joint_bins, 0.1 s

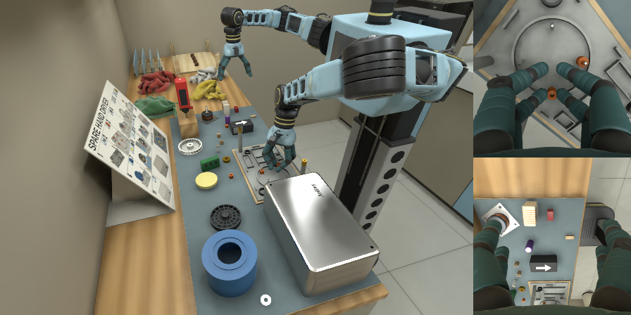R joints 103 91 -92 119 -85 99 29, 372 -396 1043, -1 0 -100, -100 1 1, 112, tips 19 -66 131, 19 66 131, -19 66 131, -19 -66 131. L joints 110 22 -124 122 -96 68 52, 372 88 913, 16 15 -98, 70 -72 0, 8, tips 19 12 131, 19 -12 131, -19 -12 131, -19 12 131. Torso joints 723. Base. Camera 655 659 1440, -20 -76 -62, -96 28 -3

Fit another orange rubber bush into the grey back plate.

128 128 128 128 128 128 128 255 128 128 128 128 128 128 128 128 128 128 128 128 127 128 127 128 127 127 129 18 128 128 128 128 128 128 128 128 128 128 128 128 128 128 128 128
